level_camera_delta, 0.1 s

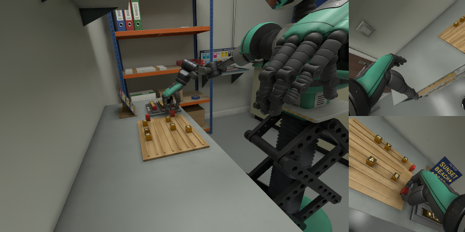R -32 280 756, 1 100 0, -97 0 -24, 5, tips 15 33 124, 16 63 125, 6 43 72, -10 40 64, -21 39 58. L 178 82 243, 0 100 0, 98 0 20, 96, tips 15 12 123, 21 -106 124, 4 -106 125, -12 -107 122, -28 -104 102. Camera 317, -3 37 93, 100 8 0

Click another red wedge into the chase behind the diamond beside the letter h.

R500487500500500500495t501515495i502484495m500500497r500500497l501501498 L500500500
